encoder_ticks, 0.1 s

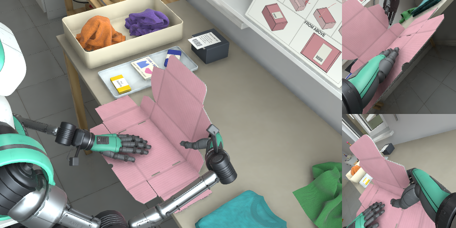R joints 41 18 -4 76 76 -82 16, 581 -121 896, -34 83 -45, 94 29 -17, 61, tips 15 10 124, 21 86 125, 4 84 125, -13 85 121, -27 85 109. L joints 3 32 -45 124 -16 -49 42, 398 23 733, 31 -13 -94, -87 36 -33, 32, tips 55 -104 74, 27 -145 95, 4 -155 98, -18 -145 94, -40 -123 85. Torso joints 218. Base. Camera 80 -850 1871, 36 61 -70, 87 -50 1
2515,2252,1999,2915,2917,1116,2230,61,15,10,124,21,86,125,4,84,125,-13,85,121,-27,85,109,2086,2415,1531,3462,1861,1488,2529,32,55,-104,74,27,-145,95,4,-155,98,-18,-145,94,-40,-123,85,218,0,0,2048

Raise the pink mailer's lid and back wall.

2470,2277,1994,2976,2945,1120,2141,68,15,4,124,21,90,125,4,90,125,-13,91,121,-27,92,108,2095,2414,1526,3452,1886,1469,2518,16,56,-104,75,27,-137,104,4,-144,110,-18,-144,97,-40,-123,85,219,0,0,2048
